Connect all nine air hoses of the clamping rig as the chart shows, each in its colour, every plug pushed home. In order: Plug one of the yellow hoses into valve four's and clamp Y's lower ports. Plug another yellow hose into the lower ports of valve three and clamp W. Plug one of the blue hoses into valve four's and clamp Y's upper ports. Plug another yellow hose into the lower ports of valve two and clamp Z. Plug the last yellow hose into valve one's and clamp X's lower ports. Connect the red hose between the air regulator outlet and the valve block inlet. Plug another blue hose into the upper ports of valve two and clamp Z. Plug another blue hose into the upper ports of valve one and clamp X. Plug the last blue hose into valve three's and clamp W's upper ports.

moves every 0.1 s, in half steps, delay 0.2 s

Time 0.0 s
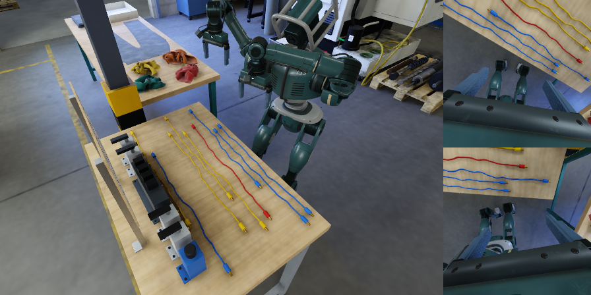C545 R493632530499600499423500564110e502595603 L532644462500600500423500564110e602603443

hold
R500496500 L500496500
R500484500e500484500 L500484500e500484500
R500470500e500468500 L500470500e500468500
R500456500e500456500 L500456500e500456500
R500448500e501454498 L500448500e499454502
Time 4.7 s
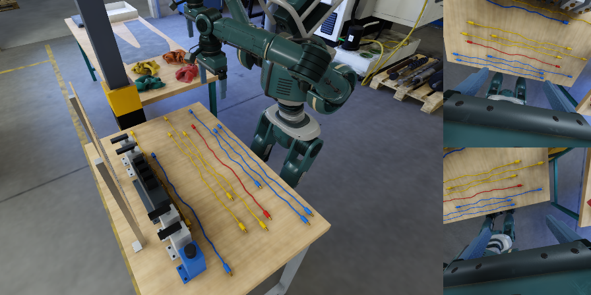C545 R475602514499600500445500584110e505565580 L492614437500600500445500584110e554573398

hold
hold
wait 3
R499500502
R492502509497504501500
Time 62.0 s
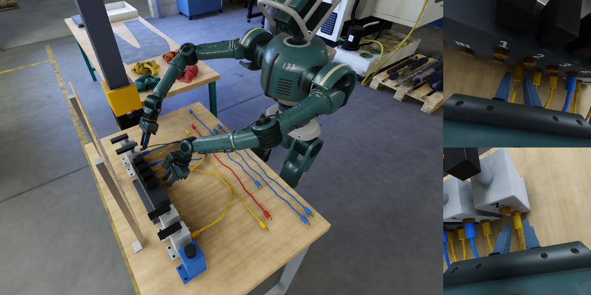C545 R403704465467584458447521582024e459630545 L441705410447584486445479581025e534631399

R544450531504534501500 L569446490498466496500e519440474
R543460529506538502500e507468526 L571458482498462496500
R543474529506540502500e505478515 L576472476496460495500
R541488525507540500500e500488500 L577486467497458493500
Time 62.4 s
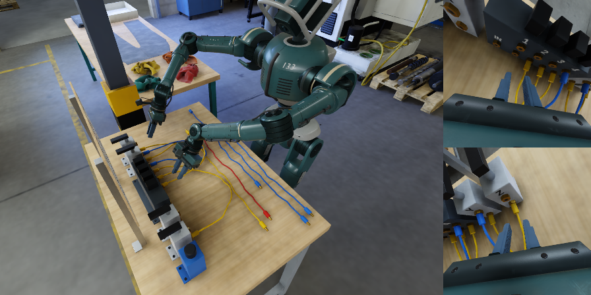C545 R412693472458585467465518592024e461621555 L454693408453584474430482569025e539618391

R542504523507540500500e498496492 L580502459497458493500
R542508520506540499500 L579510456499460494500
R542512523506540499500 L583514454499460494500
R542508523506540499500 L580508455499460494500
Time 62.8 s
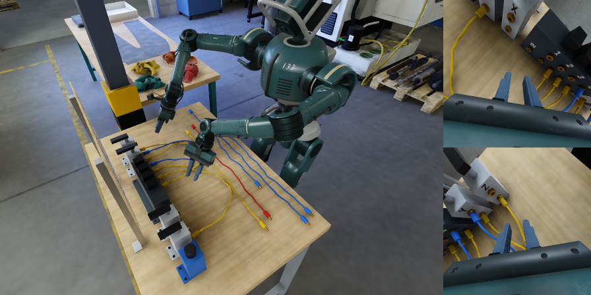C545 R420691478450585484493514599024e461618556 L470691401465585460412486546025e544613386

R546512525508540498500 L584512457498460492500
R545512522508540498500 L584512457500460493500
R545512522507540497500 L584512457499460494500
R545510522506538499500 L581512457499460494500e533496476
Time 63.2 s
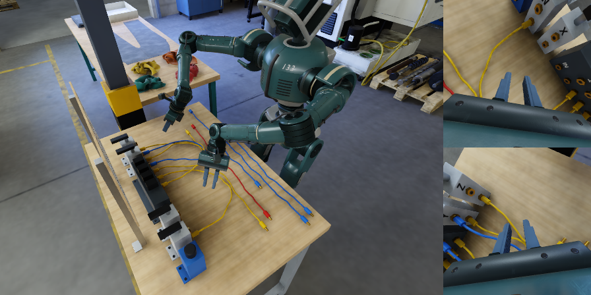C545 R430693483449586503522510597024e460619552 L488694393482586452402490519025e550613381

R545510522506538499500 L582512458500460493500
R545512522505540496500 L581512460502460494500
R546512521505540496500 L581514460502460494500
R548512522505540496500 L580514459502460494500
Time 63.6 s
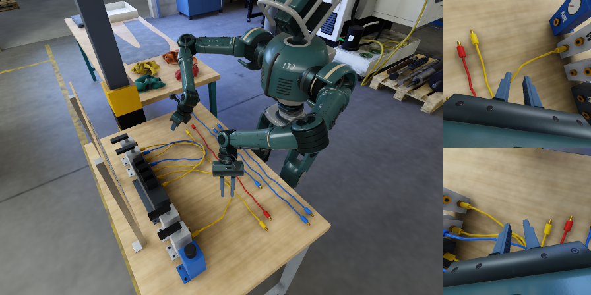C545 R439696487453586520548506587024e459620547 L505696384500586449401494490025e558612375

R548518522505538496500 L580518462502460494500
R543524521505538496500 L576526464501462496500
R539530516505536496500 L567530470502466497500
R530526513502528497500 L551526476502474497500
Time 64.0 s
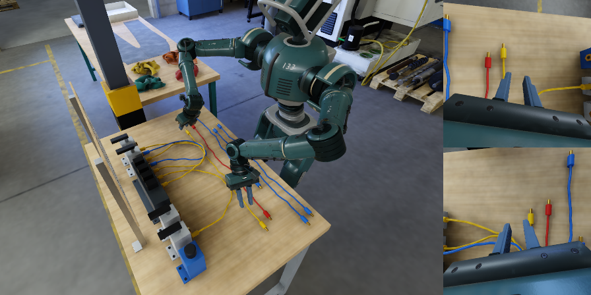C545 R449699492463586534571502570024e459623543 L522699376517587453408498461025e567615370

R521518509501518498500 L533518483502482497500
L516508494
R502504501 L506502499
R500500500
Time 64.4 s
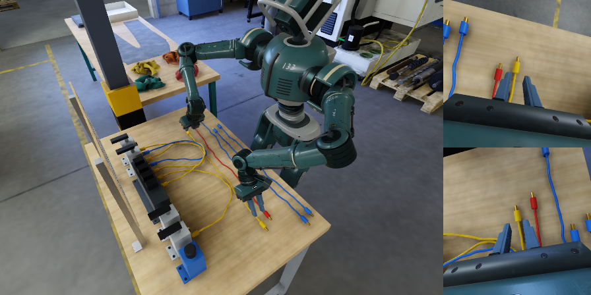C545 R455704494472586542583500556024e459627540 L532704371527587458416500446025e574618367

hold
R500500500 L500502500
R498508503 L502508497500498500500
R495518508 L505518492
R488532514500502500500 L508530484
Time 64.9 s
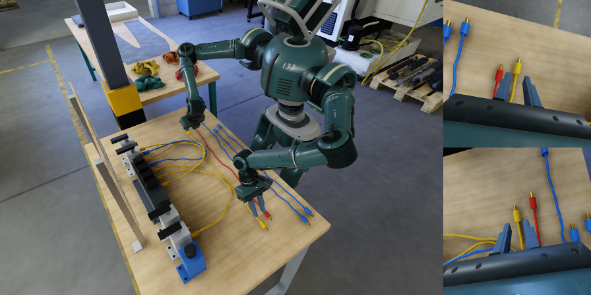C545 R455704494472586541583500556024e459628540 L532705371527587458416500446025e574618367

R486540517e501508506 L510540481499500502500e512532496
R488538518498502499500e502516511 L512540482e516534498
R490530515 L511532483
R494524513 L508522488
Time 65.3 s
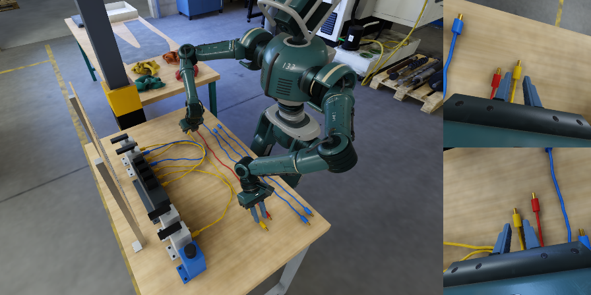C545 R452711497472586542583500555024e459630541 L534711368527587458416500445025e576622367

R496516507 L504514493
R498508503 L502508497
hold
hold
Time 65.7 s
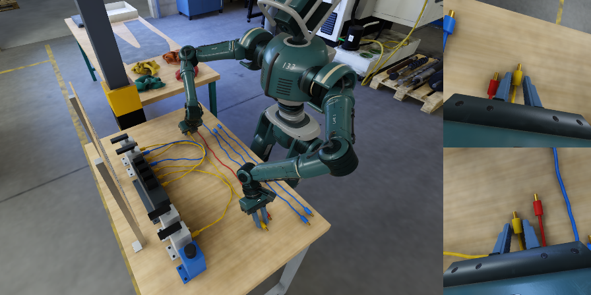C545 R451715499473587541583500555024e460632543 L536716366527587458416500445025e577625366

R500500500500500500475 L500500500500500500475
hold
hold
hold
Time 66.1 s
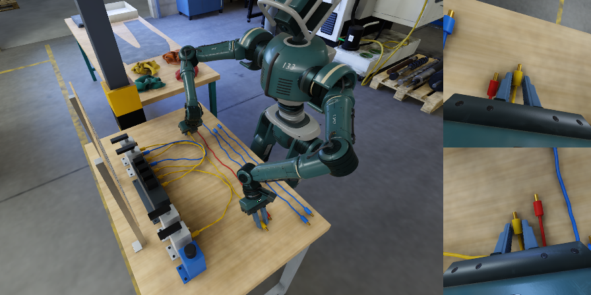C545 R451715500473587541583500555017e460632543 L536716366527587458416500445018e577625366

hold
hold
R506484502500498500500 L505486503
R513468506500496500500 L511468509500504500500
R521448512499490502500 L521446516499510502500
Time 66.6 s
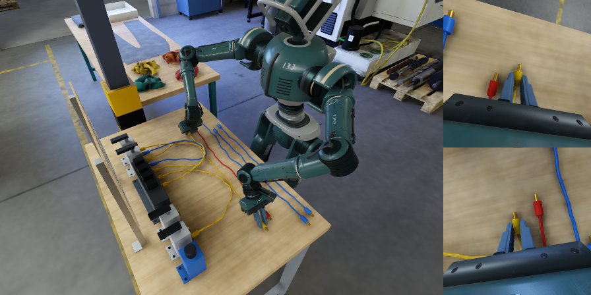C545 R451715500473587541583500555013e460632543 L536716366527587458416500445014e577625366

R528434516499482502500 L530434520499518502500
R531434518499474502500 L535434523498526503500
R531442515498468503500 L536442526498532503500e565488492
R525454502498464503500 L521452523498534503500e557492494
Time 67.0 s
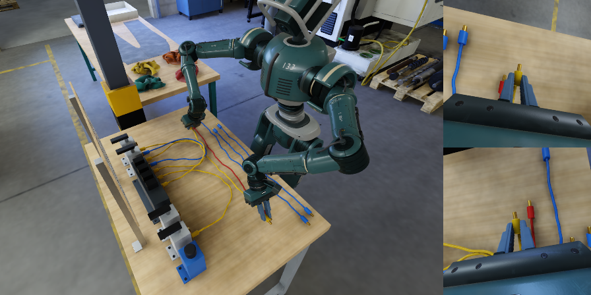C545 R455705502469587538579501561013e460627548 L539706369523587456413498452014e584620364

R518462480496462502500 L501460517498536503500e537490498
R506470451495462504500 L472468510498538503500
R496476426495462504500 L449476505499538504500
R492478411496462502500 L434478502499540504500
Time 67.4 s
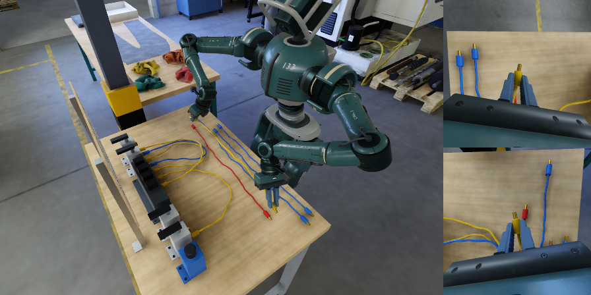C545 R461695502458587527561504579013e460622554 L544695374508587451403495475014e596617363

R491480408494462501500 L430478502500540507500
R491480408492462502500 L428478503500538507500
R491478408492462502500e498482456 L428478503501538506500
R492482404493460500500 L426482504501540506500
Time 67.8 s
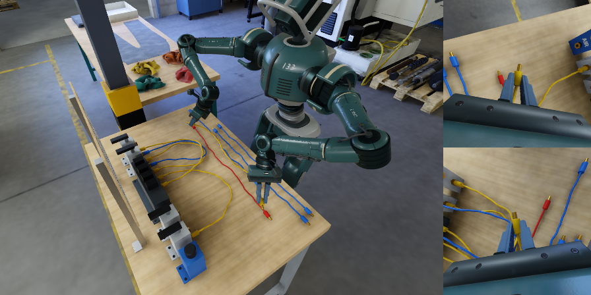C545 R460690485451586512536508593013e459620544 L531690374490586450400491503014e594614363

R493488402494462501500 L426486504501538506500
R490498395493462500500 L423498504501538506500
R489508392493462500500 L418508504504538505500
R487518389493462500500 L414520503504538505500e460504507
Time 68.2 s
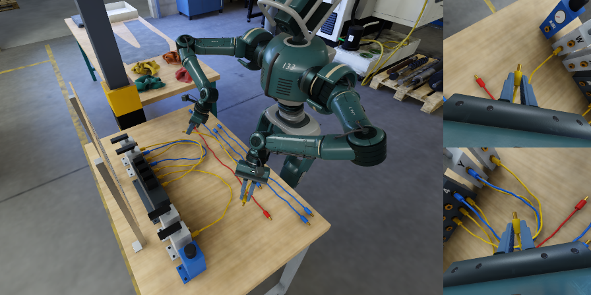C545 R458686462450586492506513599013e459617532 L514686375472586457407487534014e588612364

R487524386493464500500 L411524504504536505500
R487528386492464497500 L414528503504536505500
R488528384492462497500 L413528505504538505500
R488526384492462497500 L413528505504538505500
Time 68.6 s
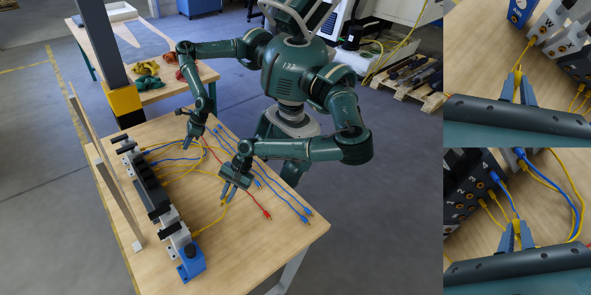C545 R455689441453586478483516597013e460619522 L498689376461586467418483554014e582613365

R489528390494466498500 L417528505504534505500
R487534403494470498500 L425534501502530504500
R485540421494476498500 L436542499503524502500
R480550446496484499500 L454552494502516501500
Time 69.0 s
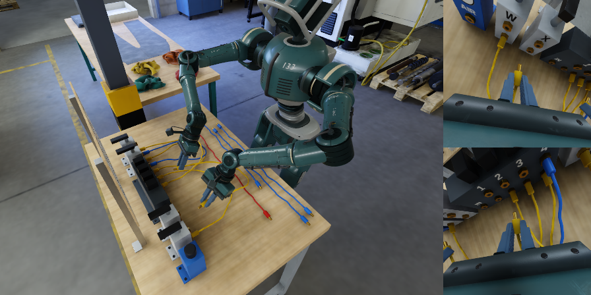C545 R453695417463585463458520589013e464625508 L480695376451585481436479574014e571617368

R479554470497492501500 L468554491502508501500
R483546486 L482546491502504501500
R490530493500498500500 L490530493
R494514498 L497514498
